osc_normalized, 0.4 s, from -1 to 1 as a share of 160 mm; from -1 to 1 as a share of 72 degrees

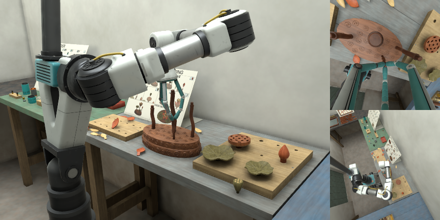R 433 -76 154, 2 -16 -99, -3 -99 16, 4, tips 0 -7 199, 7 5 200, -9 5 200. Base. Camera -327 -885 543, 63 71 -31, 74 -67 -4

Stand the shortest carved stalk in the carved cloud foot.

[0.005, 0.006, -0.004, 0.000, 0.000, 0.000, 1.00, 0.000, 0.000, 0.000, 0.000, 0.000, 0.000, 0.000, 0.000, 0.000, 0.000, 0.000, 0.000]
